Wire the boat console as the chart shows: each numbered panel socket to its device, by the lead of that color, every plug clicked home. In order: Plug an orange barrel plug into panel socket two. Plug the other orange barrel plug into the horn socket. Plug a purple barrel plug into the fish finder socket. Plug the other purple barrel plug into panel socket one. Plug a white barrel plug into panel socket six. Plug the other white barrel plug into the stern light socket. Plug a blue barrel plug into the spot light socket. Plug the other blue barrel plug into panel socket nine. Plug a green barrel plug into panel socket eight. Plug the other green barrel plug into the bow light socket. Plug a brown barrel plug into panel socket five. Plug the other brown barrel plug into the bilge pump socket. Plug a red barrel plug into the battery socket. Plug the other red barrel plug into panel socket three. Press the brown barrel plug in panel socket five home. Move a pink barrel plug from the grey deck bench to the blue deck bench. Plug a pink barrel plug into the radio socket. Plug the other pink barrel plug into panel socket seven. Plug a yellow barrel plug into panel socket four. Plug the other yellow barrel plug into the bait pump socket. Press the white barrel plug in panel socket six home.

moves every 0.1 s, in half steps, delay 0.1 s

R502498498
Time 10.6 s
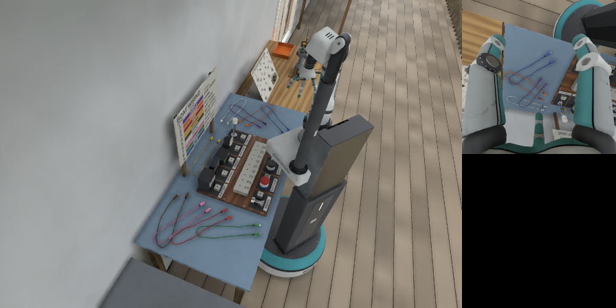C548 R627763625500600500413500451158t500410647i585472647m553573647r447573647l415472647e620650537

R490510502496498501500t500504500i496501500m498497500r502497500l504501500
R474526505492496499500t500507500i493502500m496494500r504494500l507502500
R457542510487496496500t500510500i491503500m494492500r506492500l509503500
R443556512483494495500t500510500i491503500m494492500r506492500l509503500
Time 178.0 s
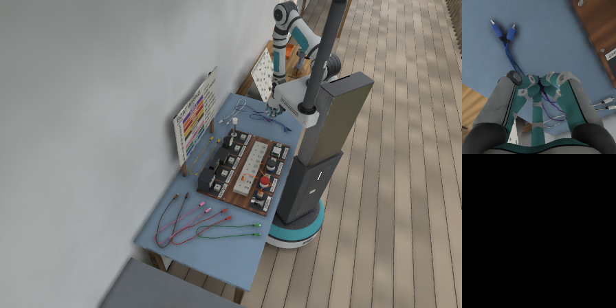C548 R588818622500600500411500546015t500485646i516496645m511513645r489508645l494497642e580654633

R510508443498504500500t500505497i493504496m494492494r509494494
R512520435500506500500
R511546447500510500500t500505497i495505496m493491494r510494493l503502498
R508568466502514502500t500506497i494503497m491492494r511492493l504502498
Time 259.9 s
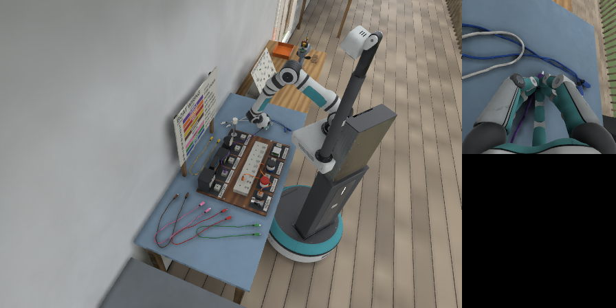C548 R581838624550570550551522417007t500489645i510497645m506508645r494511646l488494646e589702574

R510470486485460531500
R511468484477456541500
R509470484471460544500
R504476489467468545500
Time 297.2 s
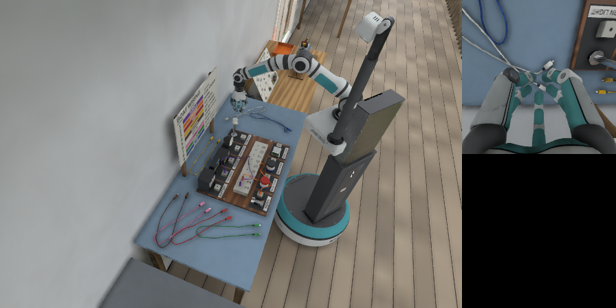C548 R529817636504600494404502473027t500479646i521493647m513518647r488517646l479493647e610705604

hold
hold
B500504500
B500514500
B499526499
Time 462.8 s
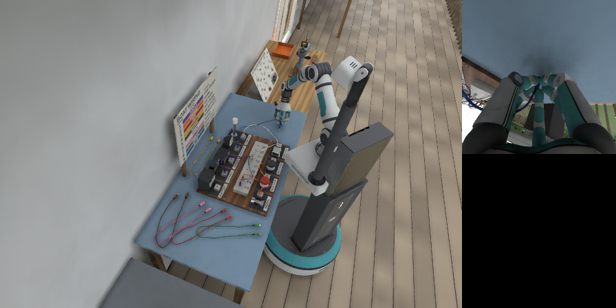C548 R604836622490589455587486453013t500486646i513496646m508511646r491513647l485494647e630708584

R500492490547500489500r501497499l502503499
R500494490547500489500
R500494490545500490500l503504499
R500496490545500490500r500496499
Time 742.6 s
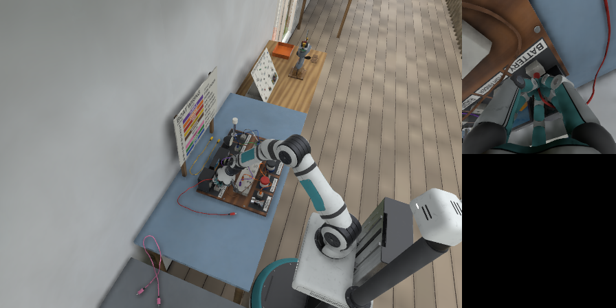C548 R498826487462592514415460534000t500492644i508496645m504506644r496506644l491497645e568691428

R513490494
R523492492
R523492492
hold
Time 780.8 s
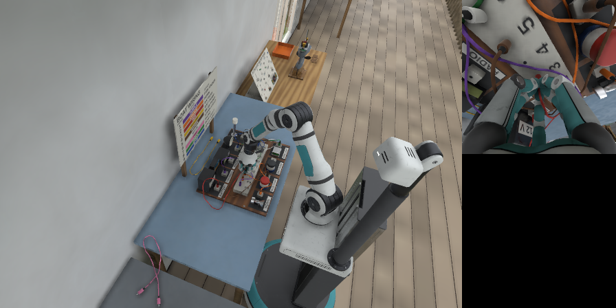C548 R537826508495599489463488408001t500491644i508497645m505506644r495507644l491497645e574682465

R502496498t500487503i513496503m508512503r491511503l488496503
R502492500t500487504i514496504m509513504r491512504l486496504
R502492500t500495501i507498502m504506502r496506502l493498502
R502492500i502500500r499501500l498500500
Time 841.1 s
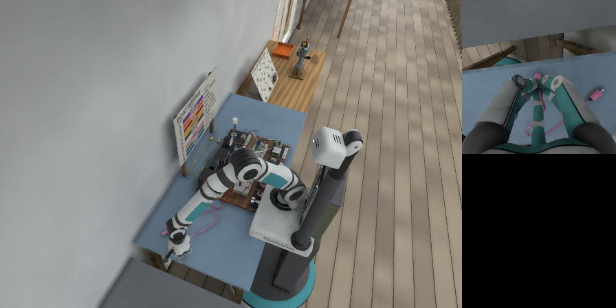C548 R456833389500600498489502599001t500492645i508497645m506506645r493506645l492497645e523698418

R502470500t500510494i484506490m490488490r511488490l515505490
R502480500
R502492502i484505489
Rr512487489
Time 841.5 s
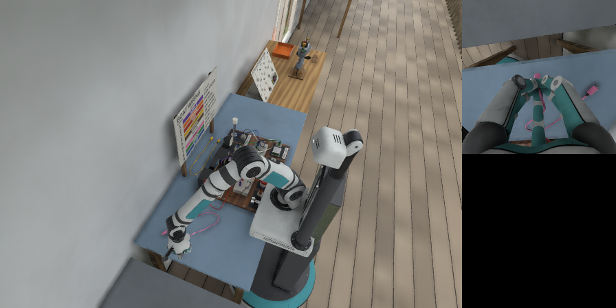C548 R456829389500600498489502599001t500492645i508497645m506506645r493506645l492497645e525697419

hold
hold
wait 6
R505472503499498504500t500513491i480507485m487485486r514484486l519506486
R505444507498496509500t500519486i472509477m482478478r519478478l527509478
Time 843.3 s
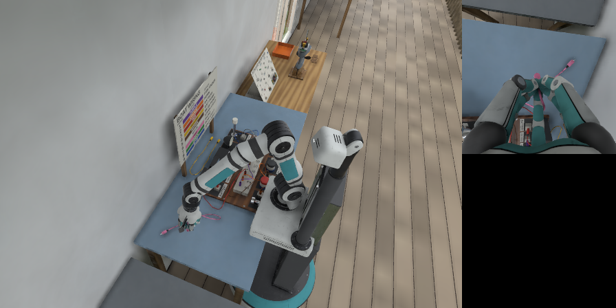C548 R465802412486599494463501593000t500493644i507497645m506506645r494506645l492497644e553679435

R547498613506476501500m477470462
R549500613508476501500t500524481i466511467m479472467r521471467l532511468
R549500611509478502500t500521484i469510472m481475472r519474472l529510473
R547500611509478502500t500501500i496501498m497496498r502496498l503501499
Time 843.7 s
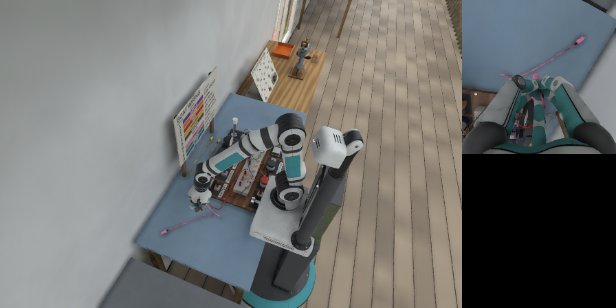C548 R475801437486599495446497584000t500493644i507498644m505506645r496506644l494498644e564676441

R547500613511478502500
R547500613511480502500r503495497
R547498611511480502500t500500501i501500501m501500500r498501501l498498501
R549500613511480502500t500504501
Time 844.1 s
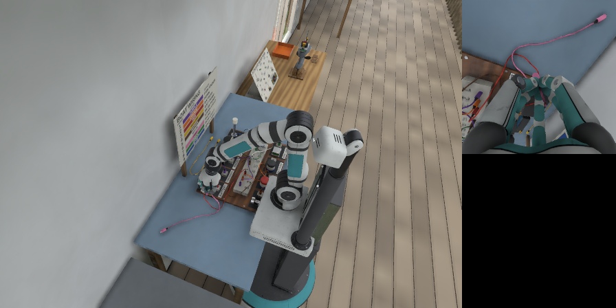C548 R486801464484599499432490573004t500490646i509497646m506509647r495508646l491498646e573675443

R547500613511482502500t500505500
R547500613512482500500t500506496i490503494m493491494r506492495l510503495
R547500613512482500500t500507495i487504493m491488493r508490494l513504494
R547500613512484500500t500507495r507490494
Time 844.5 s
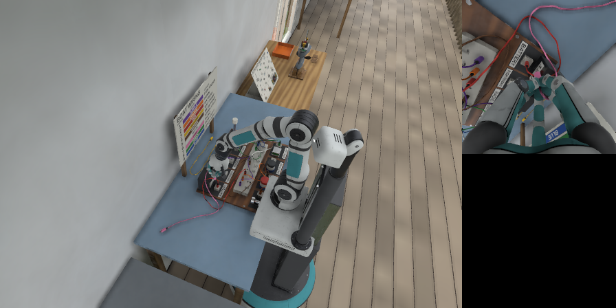C548 R495801486482598503423484562003t500492647i509497647m506509647r494508646l490497646e574675444

R547500613514484499500t500506497i492503496m494492495r505493496l508502496
R547500613514484497500
R547504611511486496500
R545510612511486496500
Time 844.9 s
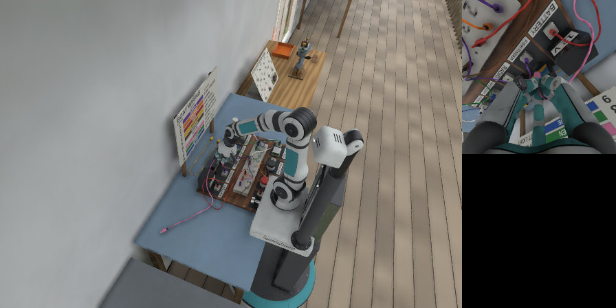C548 R506801513481598509415479549003t500491647i509497647m506508647r494507647l492498647e570676451

R541526604507486495500
R537542591503488493500
R526556566499490492500l508503495
R516564542496490491500
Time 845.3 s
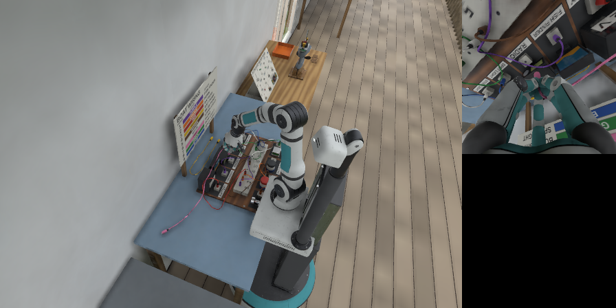C548 R515808534484598510410481539002t500491647i508497647m505508647r494507647l492497647e564680465

R506560523495494493500
R504548509493498495500
R502526502495500497500
R502508500
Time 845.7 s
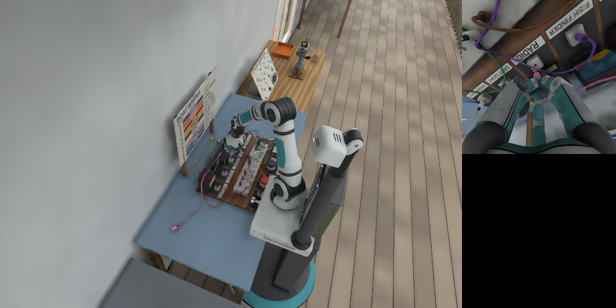C548 R516819539488599505408487536002t500491647i508498647m505508647r494507647l492497646e559684474

hold
hold
hold
hold
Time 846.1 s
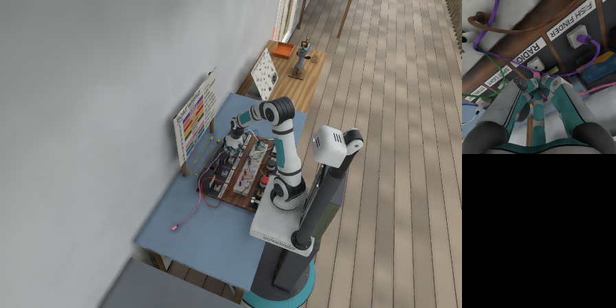C548 R516821539488599504408488537002t500491647i508498647m505508647r494507647l492497646e559684475

hold
R500498498
hold
hold
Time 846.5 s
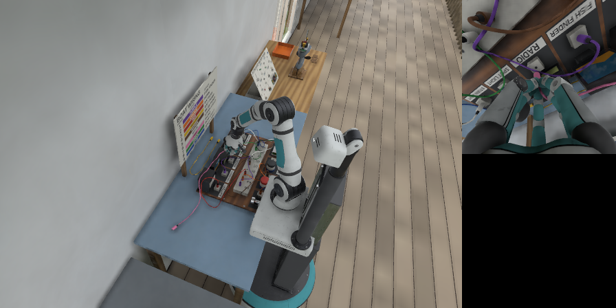C548 R516820538488599504408488537002t500491647i508498647m505508647r494507647l492497646e559684475

hold
R501500492
R499504486
R499510486
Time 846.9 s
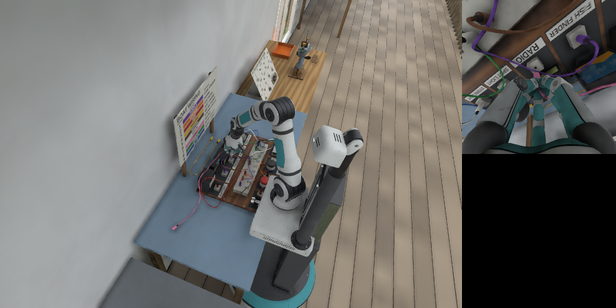C548 R516821537488599504408488537002t500491647i508498647m505508647r494507647l492497646e559684475

R498514490
R499516494
R500516498
R502510502
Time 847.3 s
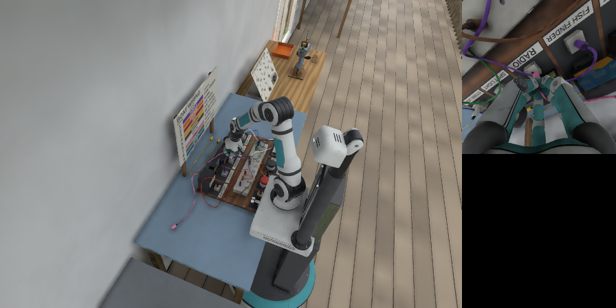C548 R515824536489599504408488537002t500492647i508498647m505508647r494507647l492497646e558685476

R503508504
R503508506
R503508508
R505508507
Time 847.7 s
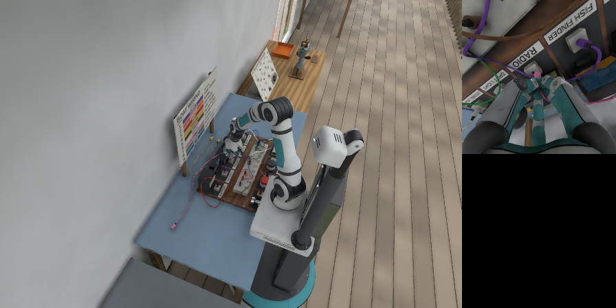C548 R515824537488599505408487536002t500492647i508498647m505508647r494507647l492497646e557685477

R505508507
R503510504
R502510502
hold
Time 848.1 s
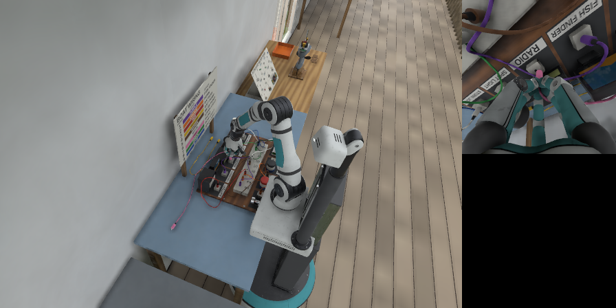C548 R516825539488599505408487536002t500492647i508498647m505508647r494507647l492497646e557686478

hold
hold
hold
R503504495
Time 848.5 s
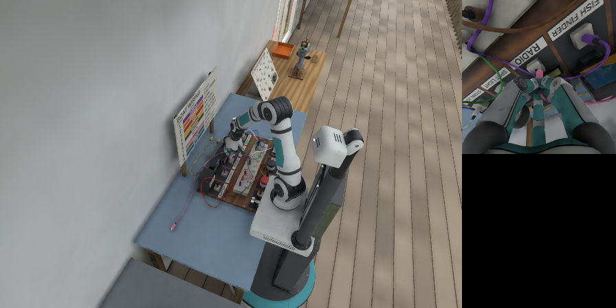C548 R516825539488599505408487536002t500492647i508498646m504508647r493507647l492497646e557686478

R503500495
R501498496
R502498498
R502498500
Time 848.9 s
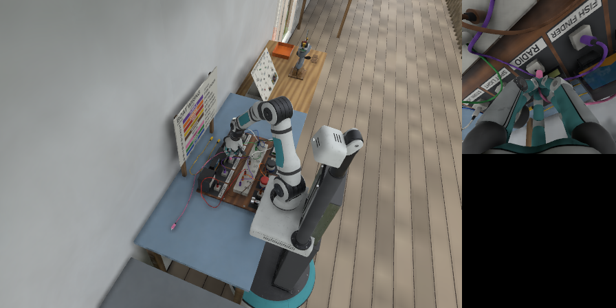C548 R516824539488599504408488536002t500492647i508498646m505508647r493507647l492496646e557686478

hold
hold
R502496500
hold
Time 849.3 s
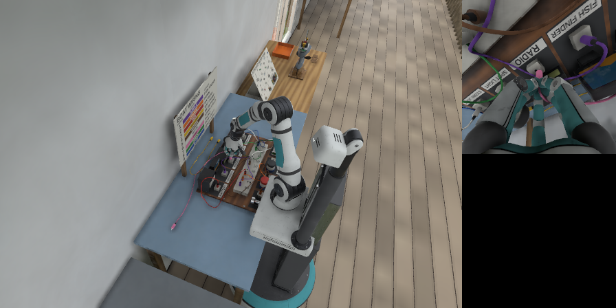C548 R516824539488599504408488537002t500492647i508498646m505508647r494507647l492496646e557686478

R505496503
R505498505
R507498507
R507500507
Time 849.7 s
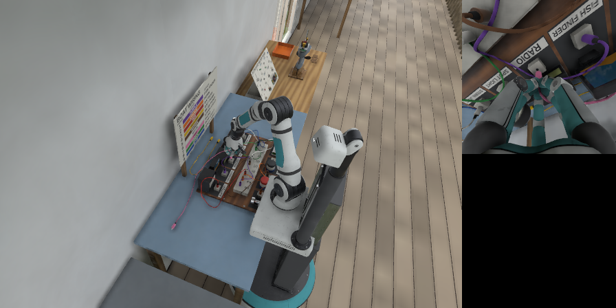C548 R516824540488599504408488537002t500492647i508498647m505508647r494507647l492496646e558686478

R505502503
R502504502
R502506500
hold
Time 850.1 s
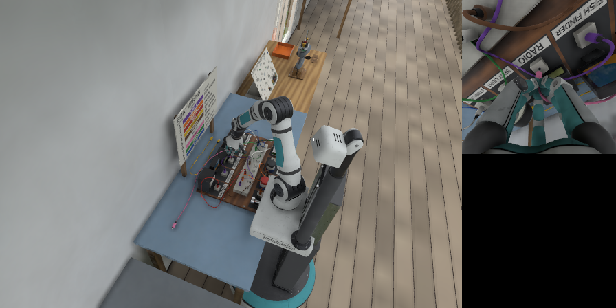C548 R517824541488599504408488537002t500492647i508498646m505508647r494507647l492497646e558686479

R502506498
hold
hold
R502502498
R502498498
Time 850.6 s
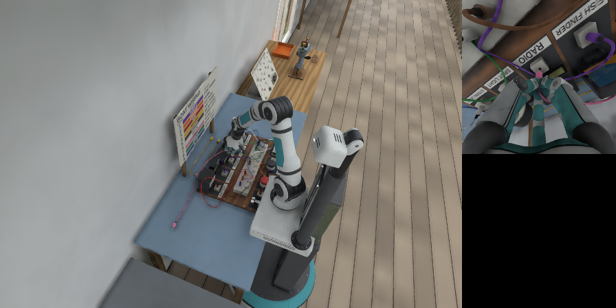C548 R517824541488599504408487537002t500492647i508498646m505508647r494507647l492497646e558686479

R502498498
R501496496
R501496494
R502498491
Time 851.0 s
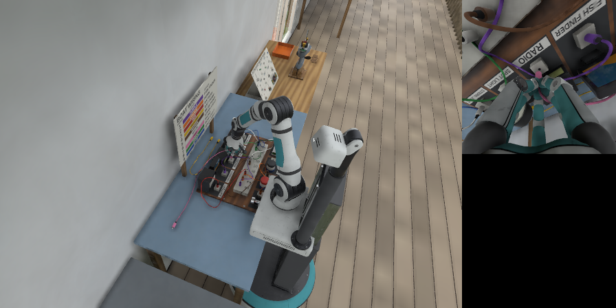C548 R517824540488599504408488537002t500492647i508498647m505508647r494507647l492496646e558686478

R503502493
R502504498
R500504500
R500506500
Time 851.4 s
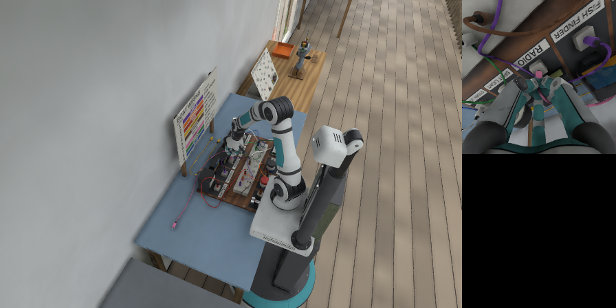C548 R517824539488599504408488537002t500492647i508498647m505508647r494507647l492496646e558686478

hold
hold
R502502498
hold
hold
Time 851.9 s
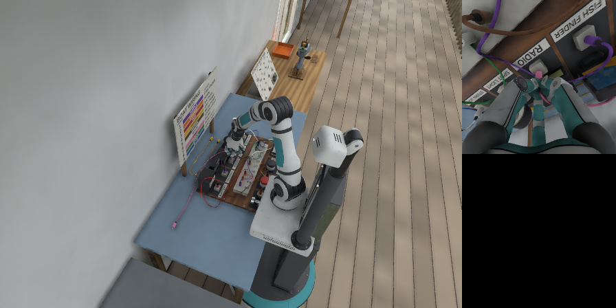C548 R517825539488599504408488537002t500492647i508498646m505508647r494507647l492496646e558686478

R501504496
R503506493
R503508493
R501510494
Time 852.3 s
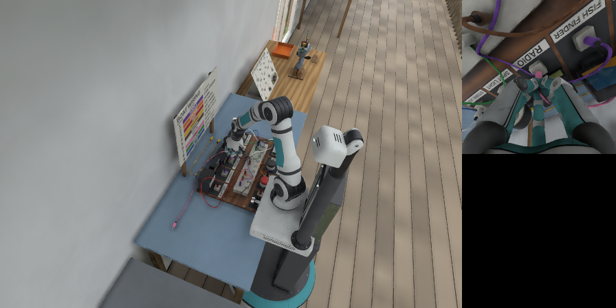C548 R517825539488599505408487537002t500492647i508498646m505508647r494507647l492497646e558686478

R501512494
R503516495
R503520495
R503524495t500506496i490502494m494491494r507492494l509504494
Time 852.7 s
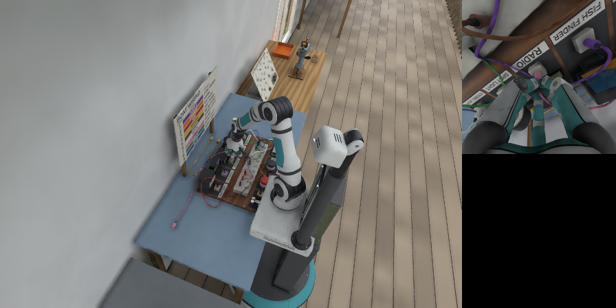C548 R517826538488599505408487537002t500492647i508498646m505508647r494507647l492496646e557686479

R502520498t500506497i492502496m495492495r506493495l508504496
R504522497i491502495m494491495r507492495l509504495
R504522497t500507496i489503494m494490494r508491494l510504494
R504522497t500508495i488503492m493488492r509490492l512505493
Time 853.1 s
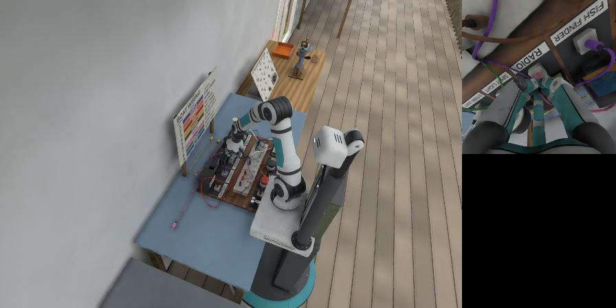C548 R517827538488599505408487536002t500492646i508498646m505508647r494507647l492497646e557687479

R504522497t500508495i487503492m492487491r509488491l513505492
Rt500509494i486503491m491486490r510487490
Rt500510494i485504491m490485489l515505491
Rt500511494i483504490m489484488r511486489l516505490
R504520497t500512493i482504489m489483487r512485488l517506489
R504512497i481505488m488483486r513484487l518506488
R502506498t500513491i480505486m487482485r513483486l519506487
R500500500t500514491m486481484r514482485l520507486
